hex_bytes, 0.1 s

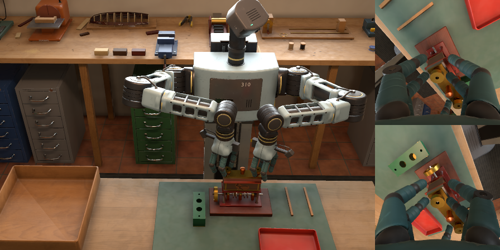R 120 989 1120, 0 100 0, 53 0 85, 34, tips 19 -25 131, 19 25 131, -19 24 131, -19 -24 131. L 254 988 1098, 0 100 0, -53 0 -85, 34, tips 19 25 131, 19 -25 131, -19 -24 131, -19 24 131. Base. Camera 2026, 0 59 81, 100 0 0

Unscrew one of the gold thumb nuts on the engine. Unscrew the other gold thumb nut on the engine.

8038387F980D7F3AD6DBE8008118008007E47FF8008008008008008007F38397FA7FD7FFADBDE08007F080080080F800800800800800800800800800800
